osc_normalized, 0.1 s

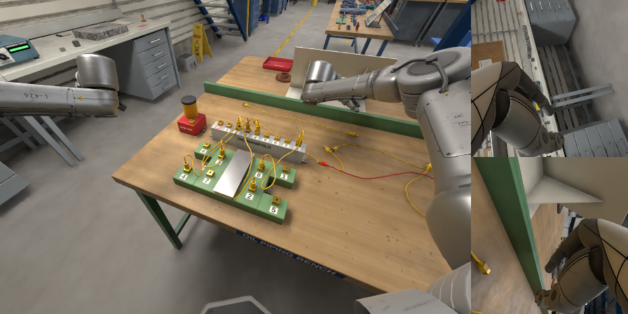R 717 -591 139, -55 -62 -55, 76 -66 -2, 15, tips 15 28 134, 17 73 135, 7 47 81, -11 43 71. L 754 403 225, 4 83 -55, -100 4 0, 16, tips 15 -28 134, 16 -73 136, 7 -47 80, -11 -43 71. Base. Head -9 46. Camera 137 -13 535, 68 -10 -72, -15 -99 0

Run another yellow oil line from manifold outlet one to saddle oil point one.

[-0.012, -0.037, -0.099, -0.006, 0.002, -0.003, 0.71, 0.000, 0.000, 0.000, 0.000, 0.000, 0.000, 0.000, 0.000, 0.000, 0.000, 0.000, 0.000, 0.007, 0.003, -0.004, 0.005, -0.001, -0.008, 0.71, 0.000, 0.000, 0.000, 0.000, 0.000, 0.000, 0.000, 0.000, 0.000, 0.000, 0.000, 0.000, 0.000, 0.000, 0.000, 0.000, 0.000]
